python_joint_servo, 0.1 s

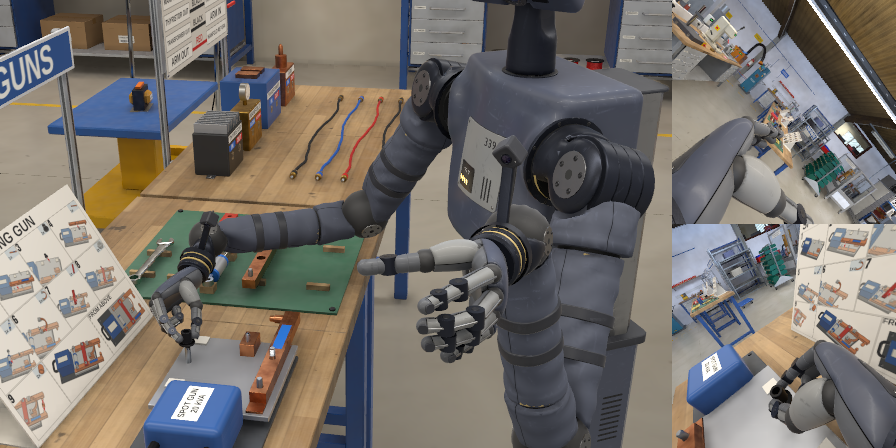R joints 14 29 -6 78 91 -59 -4, 555 -207 77, -9 86 -51, 99 12 2, 6, tips 16 31 124, 16 59 126, 6 45 63, -10 43 56, -22 41 50. L joints 20 21 31 141 -6 -74 94, 462 489 501, 100 7 4, 8 -99 -11, 96, tips 15 12 123, 21 -106 124, 4 -106 125, -13 -107 122, -28 -104 102. Torso joints 775. Base. Camera 737 1124 872, -30 -86 -41, -95 33 -1
right.servo_j([0.247, 0.499, -0.101, 1.368, 1.592, -1.037, -0.078])
right.gripper.move(0.006)
right.move_thumb(0.016, 0.031, 0.124)
right.move_index(0.016, 0.059, 0.126)
right.move_middle(0.006, 0.045, 0.063)
right.move_ring(-0.010, 0.043, 0.056)
right.move_little(-0.022, 0.041, 0.050)
left.servo_j([0.356, 0.368, 0.533, 2.454, -0.104, -1.296, 1.639])
left.gripper.move(0.096)
left.move_thumb(0.015, 0.012, 0.123)
left.move_index(0.021, -0.106, 0.124)
left.move_middle(0.004, -0.106, 0.125)
left.move_ring(-0.013, -0.107, 0.122)
left.move_little(-0.028, -0.104, 0.102)
torso.move(0.775)
base.move(0.000, 0.000, 0.000)

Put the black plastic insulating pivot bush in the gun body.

right.servo_j([0.244, 0.495, -0.101, 1.363, 1.592, -1.034, -0.085])
right.gripper.move(0.000)
right.move_thumb(0.017, 0.041, 0.121)
right.move_index(0.018, 0.048, 0.122)
right.move_middle(0.006, 0.044, 0.063)
right.move_ring(-0.010, 0.042, 0.056)
right.move_little(-0.021, 0.041, 0.051)
